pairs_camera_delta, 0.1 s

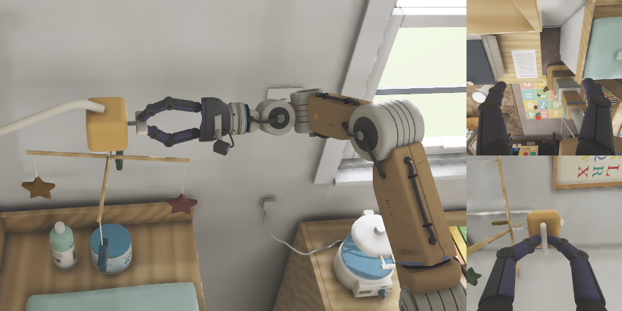R -154 -58 1064, -98 6 -19, 9 -75 -66, 8, tips 0 -12 146, 0 12 147. L -120 715 508, -10 68 72, -16 -73 67, 126, tips 0 75 146, 0 -74 147. Camera 2259, 10 -68 -72

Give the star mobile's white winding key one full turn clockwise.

R: position x=+15 y=-1 z=+3 rotation rx=+6.3 ry=-0.3 rz=+1.2 grip=+16 thumb thumb_x=+0 thumb_y=-10 thumb_z=-1 index index_x=+0 index_y=+10 index_z=-1 | L: position x=+0 y=+0 z=+0
